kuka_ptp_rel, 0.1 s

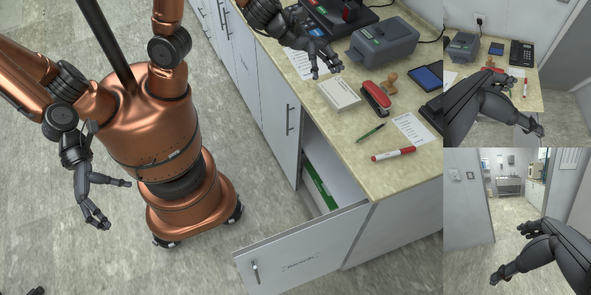R joints -12 13 5 124 49 -24 0, 530 -63 1228, 48 60 -64, 81 -58 7, 81, tips 13 -10 103, 18 89 104, 3 90 105, -11 90 102. L joints 50 -8 19 118 110 -24 -24, 405 500 1247, 82 6 -56, 31 -88 36, 81, tips 13 10 103, 18 -89 104, 3 -89 105, -11 -90 102. Torso joints 204. Camera 921 136 1832, -58 7 -81, 33 93 -15

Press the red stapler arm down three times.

R: PTP_REL {A1 0.08, A2 0.12, A3 0.05, A4 0.02, A5 -0.24, A6 -0.09, A7 0.22}
L: PTP_REL {A1 0.06, A2 0.12, A3 0.06, A4 0.03, A5 -0.34, A6 0.00, A7 0.33}
